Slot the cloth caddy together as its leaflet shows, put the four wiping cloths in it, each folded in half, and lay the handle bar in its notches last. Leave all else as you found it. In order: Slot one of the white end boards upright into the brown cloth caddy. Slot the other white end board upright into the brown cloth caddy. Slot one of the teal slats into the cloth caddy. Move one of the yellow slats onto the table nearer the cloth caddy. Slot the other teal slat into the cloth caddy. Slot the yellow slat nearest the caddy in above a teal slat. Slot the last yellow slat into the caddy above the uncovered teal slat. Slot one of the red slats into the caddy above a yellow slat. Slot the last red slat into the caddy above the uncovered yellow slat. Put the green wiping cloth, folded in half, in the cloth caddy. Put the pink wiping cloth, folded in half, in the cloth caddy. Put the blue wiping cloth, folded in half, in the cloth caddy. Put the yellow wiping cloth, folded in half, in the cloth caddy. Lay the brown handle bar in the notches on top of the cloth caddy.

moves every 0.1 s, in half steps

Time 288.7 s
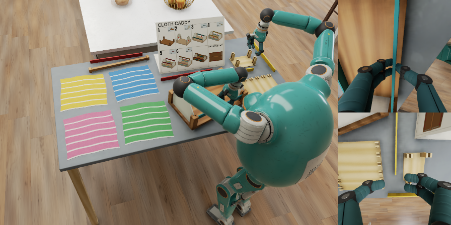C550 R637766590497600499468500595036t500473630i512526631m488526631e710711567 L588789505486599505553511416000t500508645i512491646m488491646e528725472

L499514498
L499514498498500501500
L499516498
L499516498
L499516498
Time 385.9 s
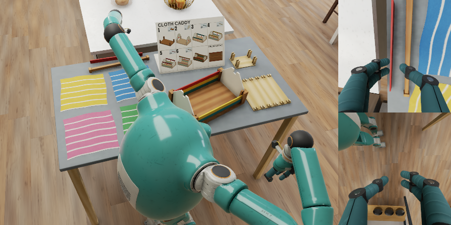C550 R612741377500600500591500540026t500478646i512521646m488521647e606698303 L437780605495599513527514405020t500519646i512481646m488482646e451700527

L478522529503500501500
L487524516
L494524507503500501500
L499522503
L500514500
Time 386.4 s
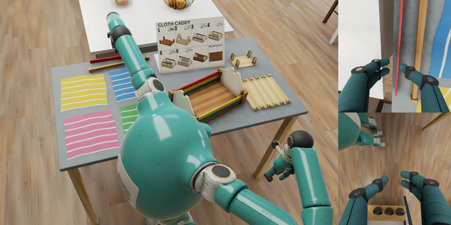C550 R612741377500600500591500540026t500478646i512521646m488521647e606698303 L434787610494599514527515405020t500519646i512481646m488482646e457706533

L500508500
hold
hold
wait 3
L500496500
L500492500
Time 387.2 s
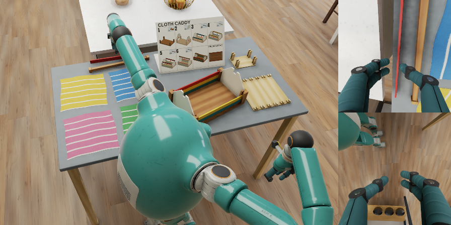C550 R612741377500600500591500540026t500478646i512521646m488521647e606698303 L434788610494599514527515405020t500519646i512481646m488482646e457707533

L500494500
hold
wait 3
L499502498
L499508498
L499510498
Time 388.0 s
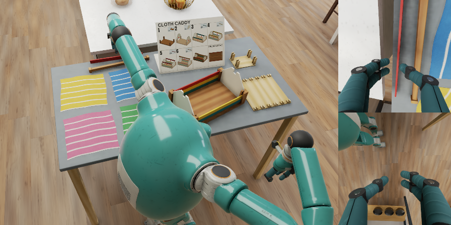C550 R612741377500600500591500540026t500478646i512521646m488521647e606698303 L434787610494599514527515405020t500519646i512481646m488482646e457706533

L501512497502500499500
L501512497
L501510497503500501500
L501510497
L501510497
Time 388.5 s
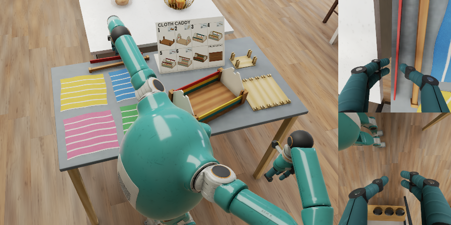C550 R612741377500600500591500540026t500478646i512521646m488521647e606698303 L434790609494599516527517405020t500519646i512481646m488482646e456706532

L499512498
L499512498
L500510500502500499500
L502512499
L500512500
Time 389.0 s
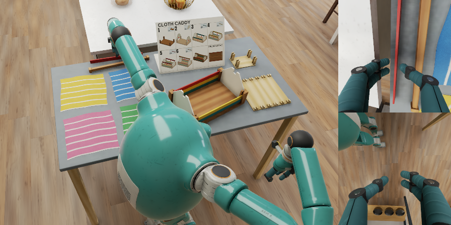C550 R612741377500600500591500540026t500478646i512521646m488521647e606698303 L434794609494598517527518405020t500519646i512481646m488482646e457707533

L500512500
L500510500
L500510500
L500510500
L498512501
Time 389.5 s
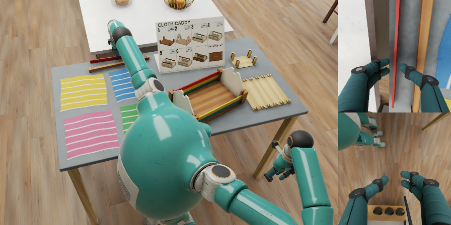C550 R612741377500600500591500540026t500478646i512521646m488521647e606698303 L434797608494598517527518405020t500519646i512481646m488482646e458708533

L500512500
L500512500
L500512500
L500510500
L500510500
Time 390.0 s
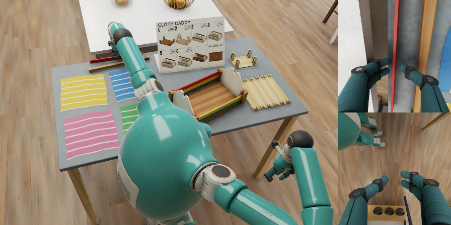C550 R612741377500600500591500540026t500478646i512521646m488521647e606698303 L434800609494598517527518405020t500519646i512481646m488482646e458710534

L500512500
L500510500
hold
hold
hold
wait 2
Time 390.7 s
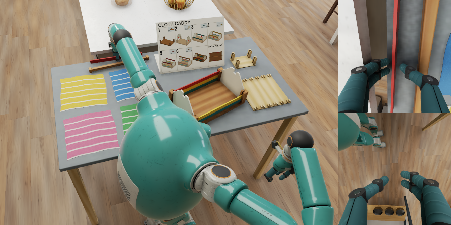C550 R612741377500600500591500540026t500478646i512521646m488521647e606698303 L434802608494598517527518405020t500519646i512481646m488482646e457712534

L497500499
hold
hold
hold
Lt500495500i500504500m500505500
hold
